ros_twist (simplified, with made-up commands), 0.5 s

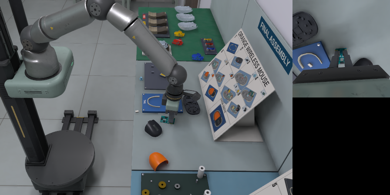R 622 -232 818, 0 0 -100, -20 -98 0, 15. Base. Camera 494 -1045 1648, 2 75 -66, 100 0 2

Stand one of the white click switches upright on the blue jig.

twist: {linear: {x: 0.000, y: 0.000, z: 0.002}, angular: {x: 0.00, y: 0.00, z: 0.00}}
gripper: {position: 0.030}
cmd_vel: {linear: {x: 0.000, y: 0.000}, angular: {z: 0.000}}
